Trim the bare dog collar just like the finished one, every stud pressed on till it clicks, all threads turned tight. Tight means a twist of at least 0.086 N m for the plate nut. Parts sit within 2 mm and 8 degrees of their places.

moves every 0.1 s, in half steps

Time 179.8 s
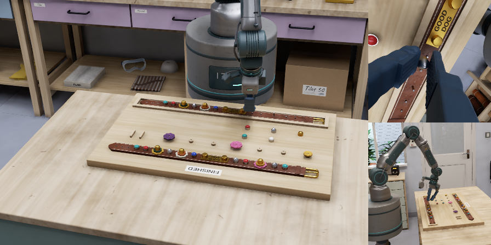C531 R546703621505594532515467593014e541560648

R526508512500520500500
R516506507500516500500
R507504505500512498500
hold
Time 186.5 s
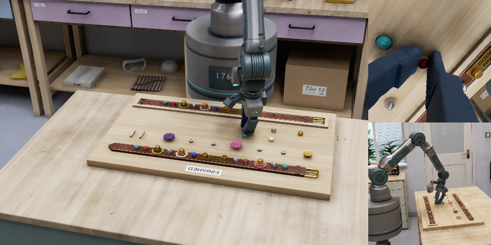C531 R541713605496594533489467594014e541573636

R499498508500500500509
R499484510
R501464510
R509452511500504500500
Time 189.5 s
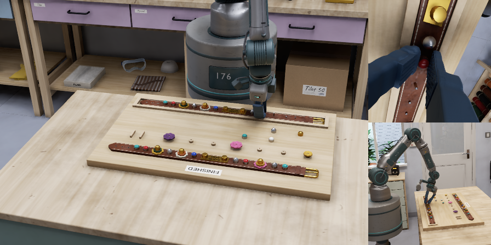C531 R555710623509594532526467591014e545564644

R499492502498500501500
R499482504492500502500
R498478501488500503500
R496478493485500504500
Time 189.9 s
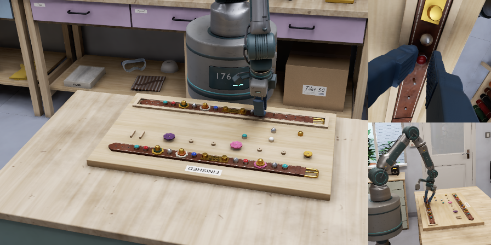C531 R555708623507596527526472592017e545561647

R493484483486500504500
R492494479
R494504485496500501500
R496514495
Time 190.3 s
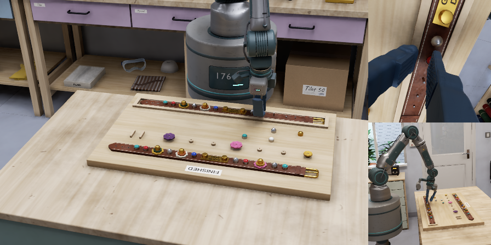C531 R553707619506597522527478594017e545559649

R501520502
R502528506
R502534508
hold
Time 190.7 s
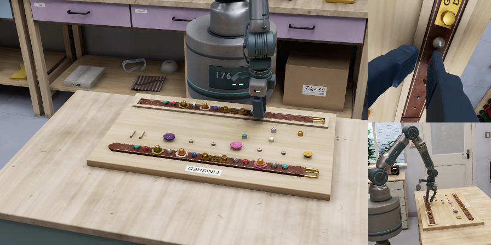C531 R553708619506598521527478594017e545560647

hold
hold
R502512506
R501494502
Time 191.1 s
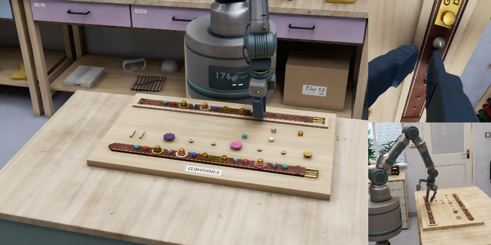C531 R553708619506597522527477594017e545561647

R497480497
R493468489498500501504
R482468472
R475474453500500500510
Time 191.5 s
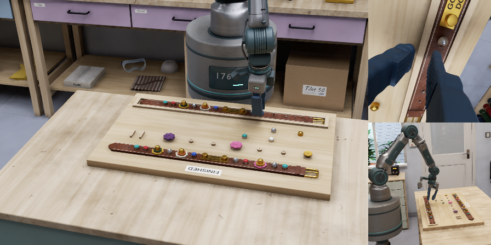C531 R551703615506598521527478594026e544558650

R464484429
R457490412500500500506
R450494402
R450496400498498501506
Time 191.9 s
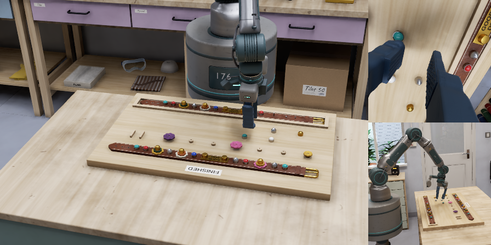C531 R543702597506597522526477594038e539564644

R454500409496500501500
R462504421
R470508442
R478508458
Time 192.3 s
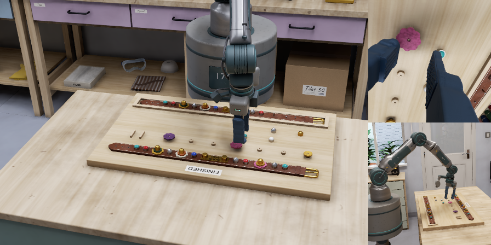C531 R535703582506598521526478594040e535572637

R487506477
R492504488
hold
R500500500498500501500
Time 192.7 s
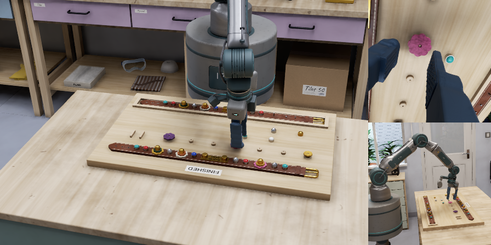C531 R534704579506598521527479594040e534575635

R501498502
hold
hold
R492508510
R486520518
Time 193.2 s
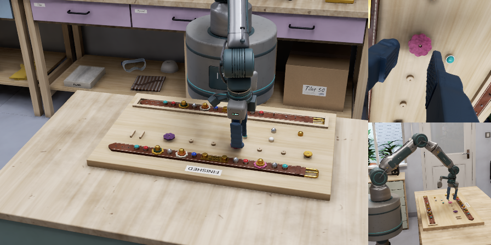C531 R534705579506598520527479594040e534575635

R486528518
R492526510
R497520505
R498512501
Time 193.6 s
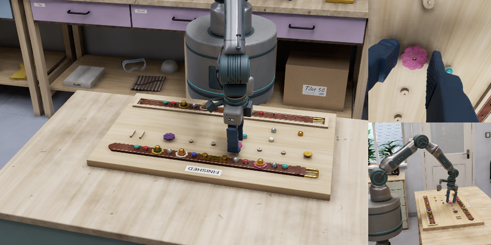C531 R532710582506598520527479594040e532577634

R500504500
hold
R501498502
R501498502500500500490
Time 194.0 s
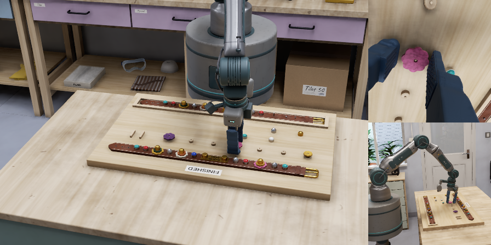C531 R532711581506598520527479594040e532577633

hold
hold
hold
R499494502
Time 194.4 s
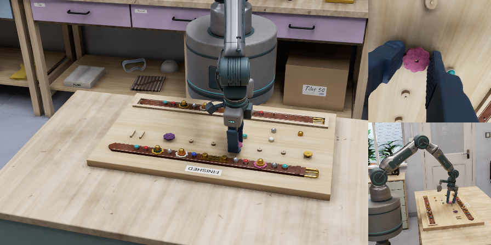C531 R532711581506598520527479594033e532578633

R499486502
R501476504
R504466507
R512462515
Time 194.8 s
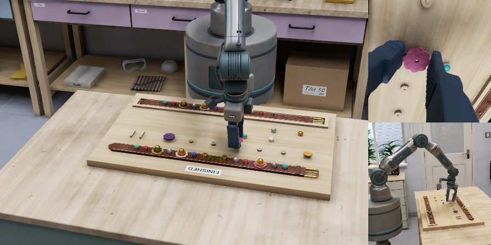C531 R532706582506598520527479594033e533575635

R524464527
R538472541
R553480558
R568488573
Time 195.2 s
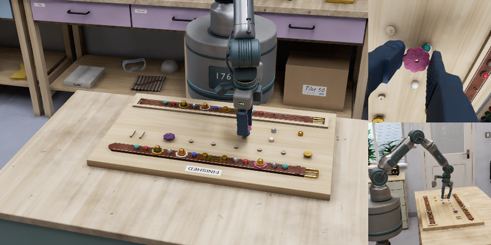C531 R541702591506598520527480594033e537568640

R577494583
R580498588
R583498589
R577500585
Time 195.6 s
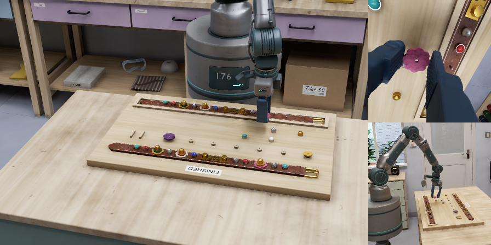C531 R557701608505598520527480594033e546560648

R568502575
R553506558
R539508543
R524508529
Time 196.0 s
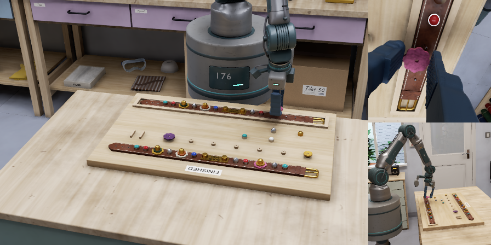C531 R567703619505598520527479594033e553557652

R515506519
R507504511
hold
hold
hold
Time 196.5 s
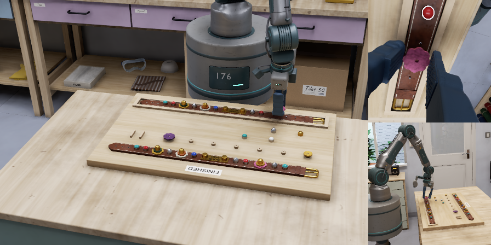C531 R569704620506598520527479594033e554558652

hold
hold
hold
R497496503
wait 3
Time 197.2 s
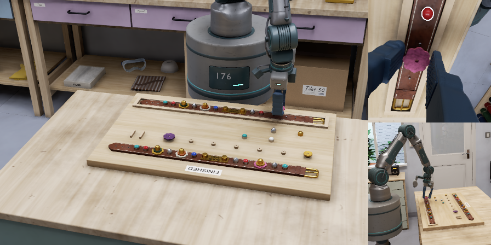C531 R568704620506598520527479594033e554557652

R486508508
R475516513
R475516513
R488510508
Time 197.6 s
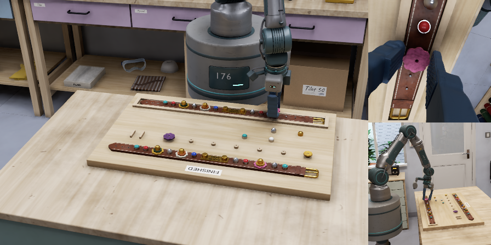C531 R565707622506598520527479594033e552558651

R497510503
R499510502
R499506502
hold
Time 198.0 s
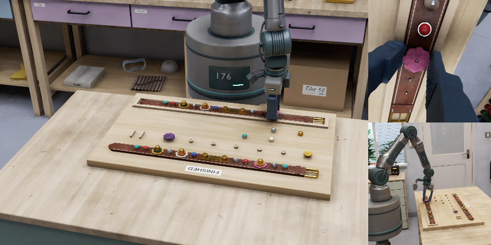C531 R565709622506598520527479594033e553560649

R499498502
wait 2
R499500502
R499504504500500500510
R499504504500500500504
hold
